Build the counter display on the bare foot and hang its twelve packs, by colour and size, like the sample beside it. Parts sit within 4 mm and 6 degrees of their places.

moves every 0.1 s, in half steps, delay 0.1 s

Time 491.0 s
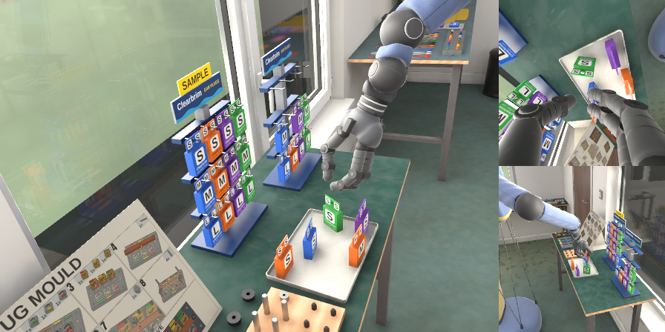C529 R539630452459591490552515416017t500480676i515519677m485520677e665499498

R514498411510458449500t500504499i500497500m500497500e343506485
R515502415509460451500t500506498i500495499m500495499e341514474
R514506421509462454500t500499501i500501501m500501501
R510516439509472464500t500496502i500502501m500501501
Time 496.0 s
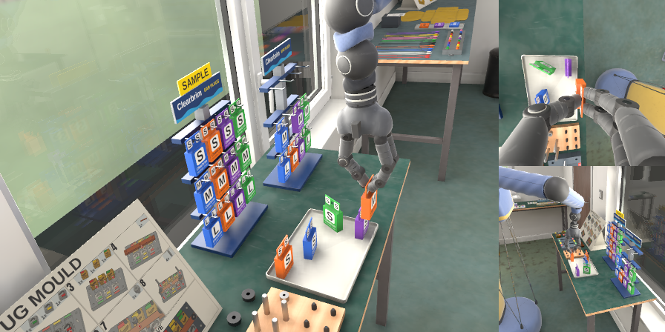C529 R555620438510599494584489446000t500490676i515510678m485511678e625488495

R542512588502496499500
R528524591502496499500e553498509
R518534590502496499500
R510544589503496500500
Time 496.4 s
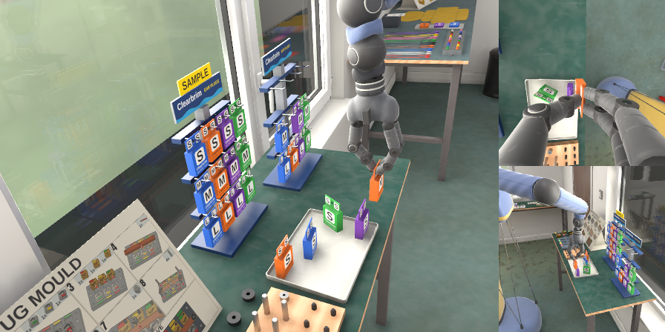C529 R563624458510599494585488449000t500490676i515510678m485511678e641487498

R499552584501496502500
R494558584501496502500
R489558577504496502500
R491558553e484528495
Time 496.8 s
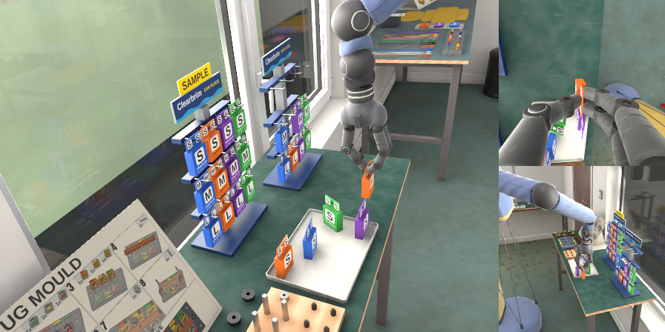C529 R563636477510599494587488452000t500490676i515510678m485511678e644491498

R493556525e478528494
R497544507
R499528498
R501512494
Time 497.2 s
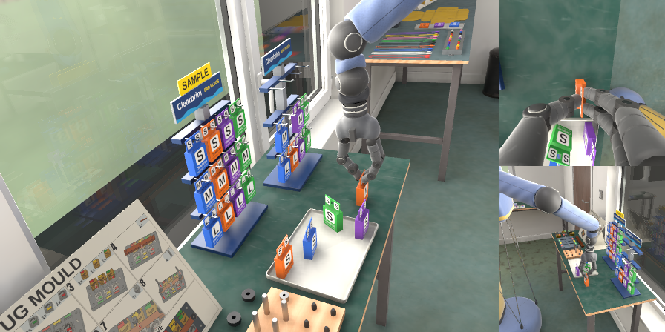C529 R562647483510599495587489452000t500490676i515510678m485511678e640497497

Ri500493497m500496499
R500500497
hold
R500498497
hold
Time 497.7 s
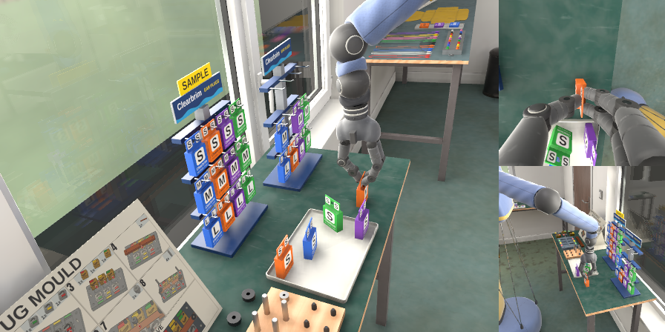C529 R562648483510599496587490452000t500490676i515510678m485511678e640498497

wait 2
Rt500505498i500494498
Rt500502499i500498499m500498499
Rt500499500i500501500m500501500
Rt500498500i500502500m500502500
Rt500497500i500503500m500503500
Rt500496500i500504500m500504500
Rt500494500i500505500m500504500
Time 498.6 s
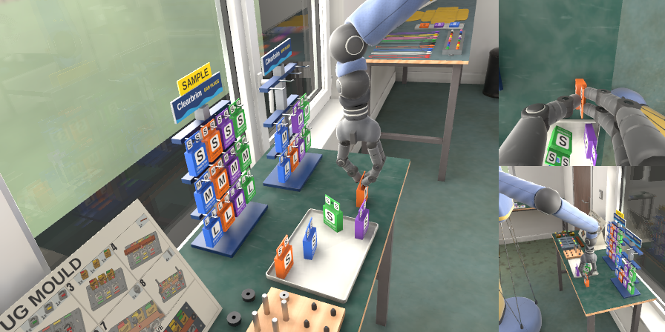C529 R562649483510599496587490452003t500487676i515513678m485513678e640498497

hold
hold
hold
R500494497t500497500i500503500m500503500
R502474496500502503500t500489500i500511500m500511500
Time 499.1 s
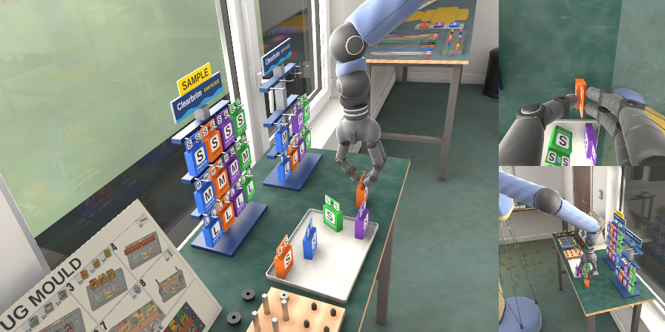C529 R562649483509599496587490452012t500482676i515517678m485517678e640498497

R506452495499506508500t500481500i500519500m500519500
R519458492496518518500t500476500i500522500m500522500e581476510
R531482485492528530500i500518500m500519500e623492507
R536496481491534539500m500511500e659512498
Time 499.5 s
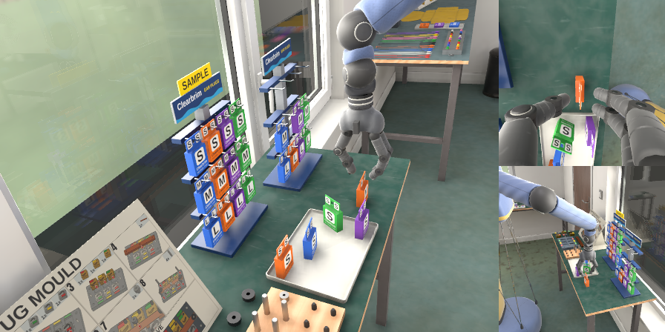C529 R564642482502600494584495446047t500464677i515534678m485533678e650494499

R539500482489538543500e668522487
R539504482488538545500e664520478
R535506480488540545500
R533510481488540545500
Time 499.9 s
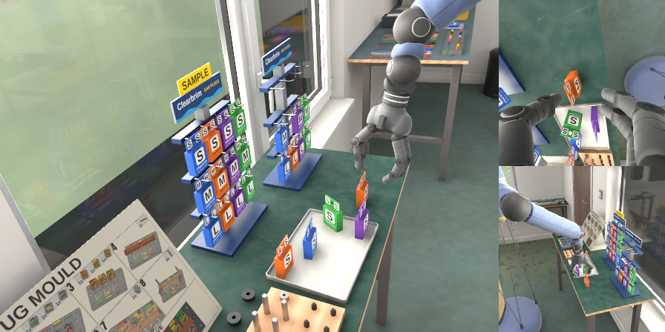C529 R571642479471595491566513426067t500454676i515544678m485544678e683497497

R532516482490540547500
R528522485490540547500
R523528488491538546500
R520530490492538543500
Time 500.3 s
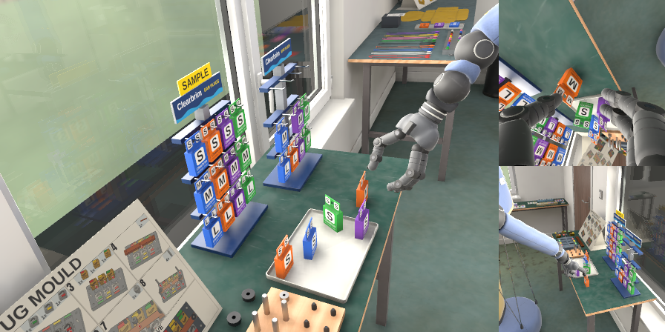C529 R576645475441580497535522409067t500454676i515544678m485544678e707502490

R514532492492538543500
R508534494492538543500
R501534494492538543500e468592486
R496534498493538545500
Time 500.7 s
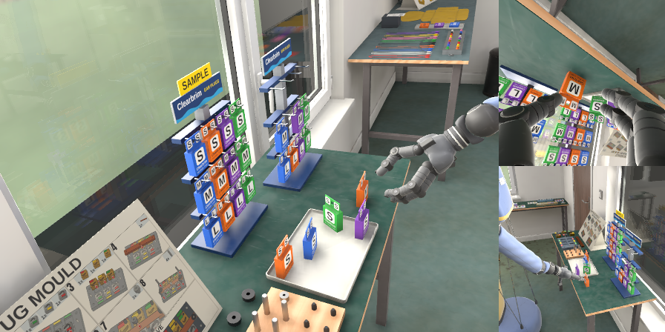C529 R578652475420559511502521402067t500454676i515544678m485544678e710514487

R492536499493540545500
R489538498493540545500
R489534498493538542500
R490528497495532534500
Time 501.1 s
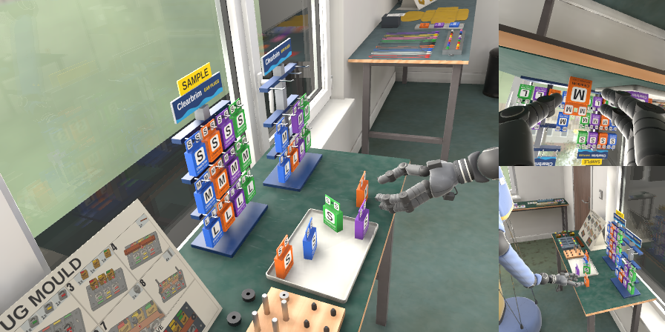C529 R576659476412534532469509405067t500454676i515544678m485544678e701538481

R495518496498520521500
hold
R501500494500504503500
hold
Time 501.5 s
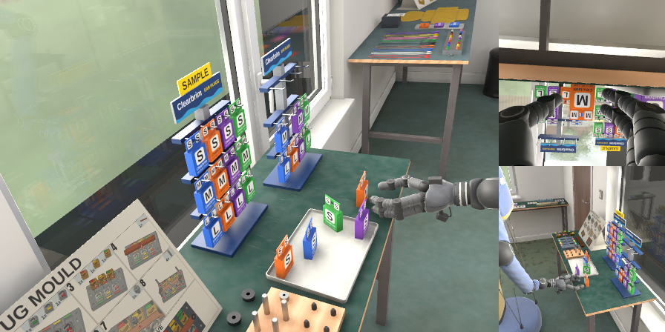C529 R574662477413521544455500411067t500454676i515544678m485544678e696554474

hold
hold
hold
R480498507502498499500
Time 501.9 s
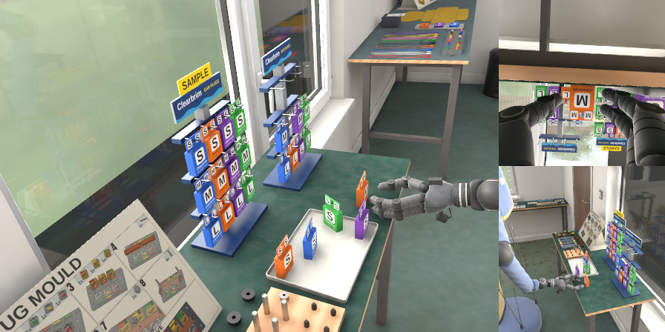C529 R574662476413521545454499411067t500454676i515544678m485544678e696554473

R463498517502496499500e476498508
R457496519e471498508
R463496514e479500505
R480496507500500500500
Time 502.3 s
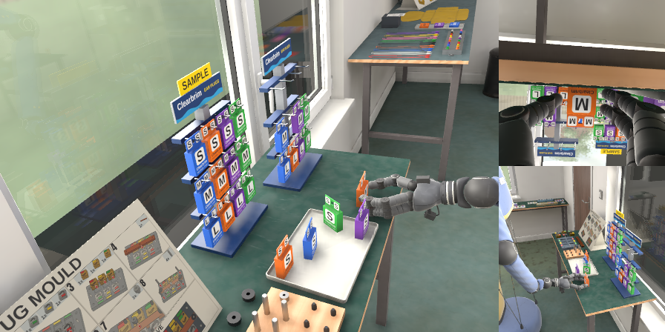C529 R567663480412521543456500410067t500454676i515544678m485544678e692554475

hold
hold
Rt500505500i500495500m500495500
hold
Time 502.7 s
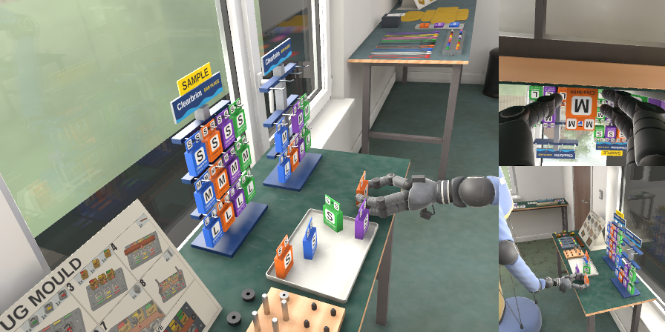C529 R565662481412521543456500410067t500454676i515544678m485544678e690554475

R499498498t500505500i500495500m500495500
Rt500505500i500495500m500495500
Rt500505500i500495500m500495500
Rt500505500i500495500m500495500
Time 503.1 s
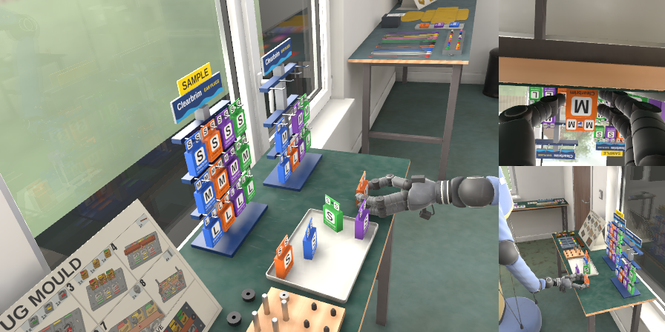C529 R565663481412521543456500410054t500461677i515538678m485538678e690554475

Rt500501500i500494500m500495500
Rt500502499i500498499m500498499
Rt500506499i500497499m500497499
Rt500510498i500496499m500496499
R494482505499500498500i500495499
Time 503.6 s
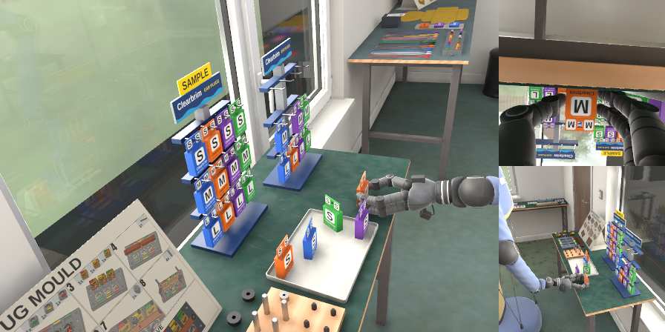C529 R565663481412521543456500410050t500463676i515535678m485535678e690554475

R483456517498498494500i500493499m500494499
R470438537496496488500
R457434553493496483500e510412545
R447434563492494481500e507406544
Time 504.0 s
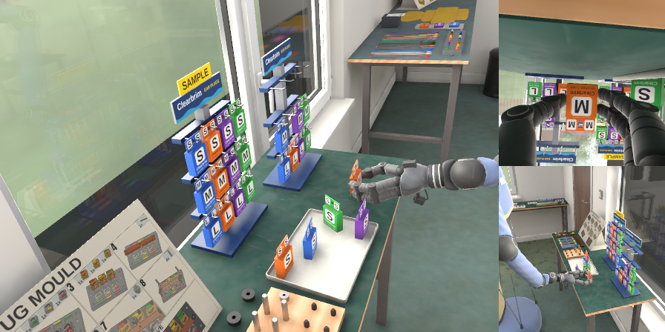C529 R560654487413527542457501410049t500464676i515535678m485535678e693546479

R445432567492494479500e508410539
R446432566491494477500e507412534
R446430566489494478500e504418529
R446430566489494478500e494426526
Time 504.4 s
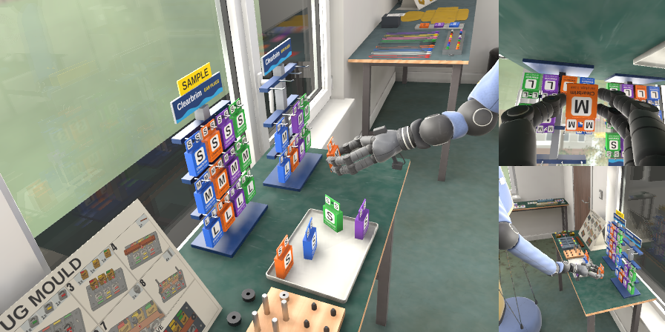C529 R548640501417542537460501408049t500464676i515535678m485535678e694527488

R445432567491494477500
R450438561492496479500
R459448549493496483500
R473464532496498488500
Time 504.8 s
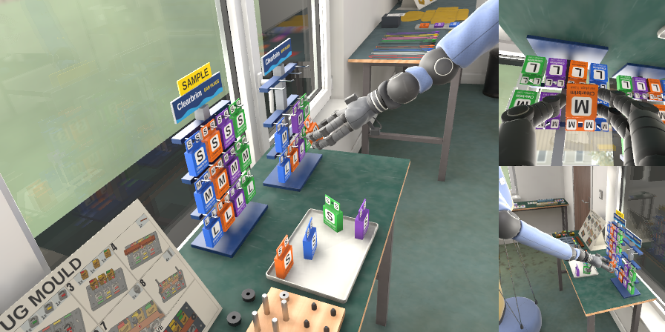C529 R537628516423556531463501407049t500464676i515535678m485535678e691513492

R489482513
R499494498499500498500
hold
hold
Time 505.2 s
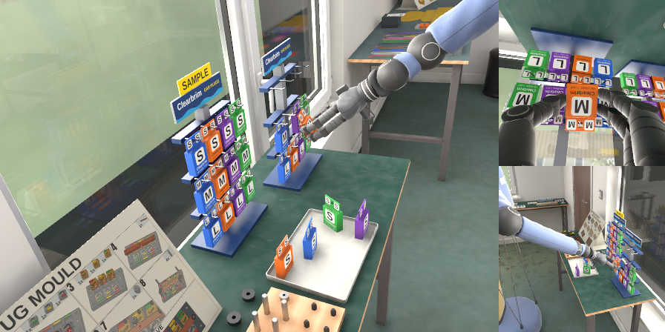C529 R535625519425559530463501407049t500464676i515535678m485535678e690510493

hold
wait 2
R490494503498496501500
R479492508497494502500
R480496510
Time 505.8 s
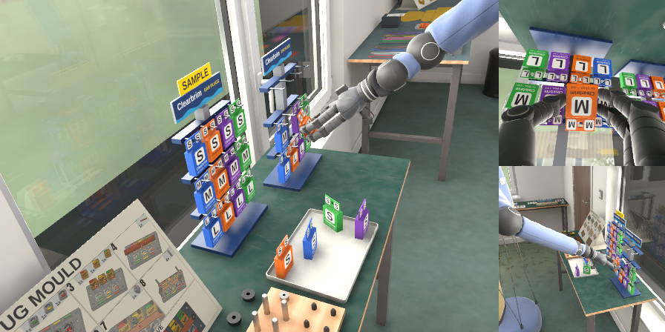C529 R534625519424559529465500406049t500464676i515535678m485535678e689510494

R482500506500500503500
R485502503
R490502503502500503500
R494500502
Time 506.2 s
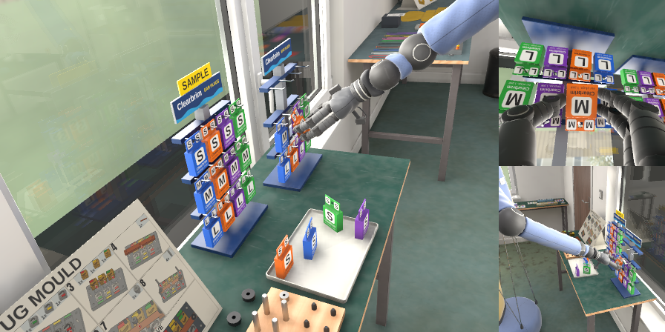C529 R529625521423558527466499406049t500464676i515535678m485535678e686512494

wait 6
Rt500504499i500497499m500497499
Rt500501500i500499500m500499500
Rt500498500i500502500m500502500
Rt500497500i500503500m500503500
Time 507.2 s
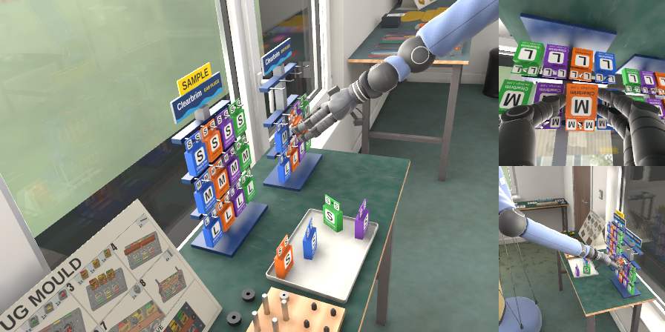C529 R528626522423557528466499406050t500463677i515536678m485536678e685513494

Rt500496500i500504500m500504500
Ri500504500m500504500
hold
hold
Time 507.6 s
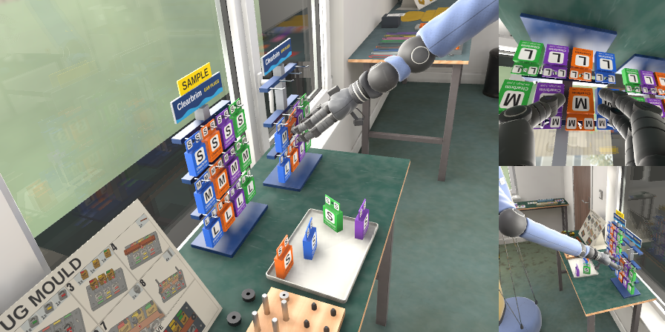C529 R528626522423557528466499406058t500459677i515540678m485540678e685513494

R510496490t500499500e503496500
R530496481501500502500e520492498
R535492480504500502500t500509500i500491500m500492500
R521486488510498503500t500512500i500488500m500488500
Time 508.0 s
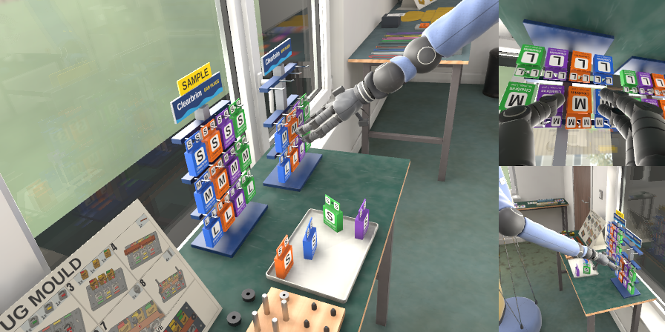C529 R533626519422557528466499406060t500458677i515540678m485540678e687511494

R503482493511498505500t500512500i500488500m500488500
R496484498511498505500t500512500i500487500m500488500
R494484499511500505500t500511500i500488500m500488500
R497484500511500505500t500503499i500497499m500498499
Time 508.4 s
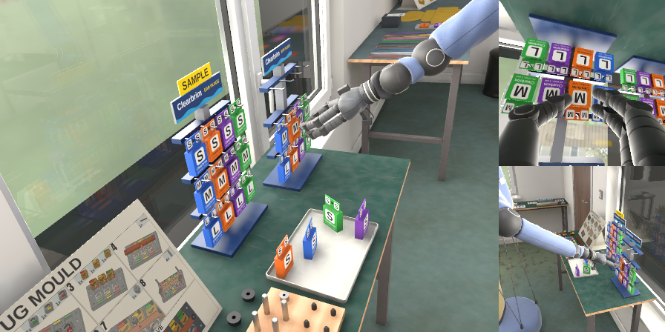C529 R533623519420552531467506406029t500474677i515525678m485526678e690511493

R497482500514498505500t500502500i500497500m500498500
R497480500514498505500t500501500i500498500m500499500
R496482498511500505500t500505499i500495499m500495499
R494484499511500505500t500500501i500499500m500499500
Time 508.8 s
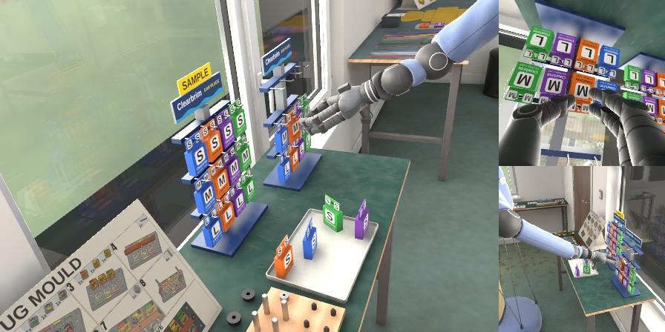C529 R533619519419546535468513406021t500478676i515520678m485522678e691512493

R488488501508498504500t500502499i500498499m500498499
R484492505505500504500t500501501i500500501m500498501
R482494506t500502499i500499500m500499500
R483496507t500504498i500497499m500498499
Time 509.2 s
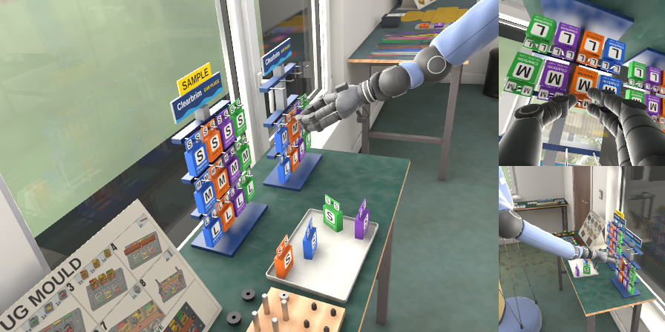C529 R530618520417543536468517407016t500480676i515519678m485519678e689514493

R481496508t500500501i500499500m500499500
R480496507t500499501i500501500
R485496503
Rt500499500
